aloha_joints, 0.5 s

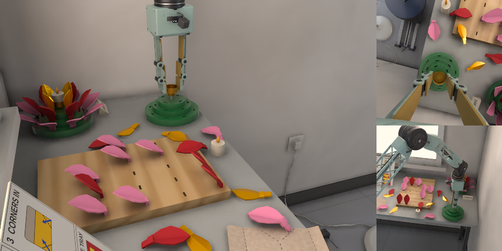R joints 9 43 91 0 46 -145, 865 -130 111, 0 0 -100, 69 72 0, 44. Torso joints 28. Base. Camera 465 843 506, 29 -84 -46, -94 -33 0
[0.155, 0.747, 1.589, 0.001, 0.805, -2.533, 0.25, 0.028, 0.000, 0.000, 0.000]

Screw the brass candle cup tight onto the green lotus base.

[0.156, 0.757, 1.593, 0.001, 0.790, -2.534, 0.21, 0.028, 0.000, 0.000, 0.000]
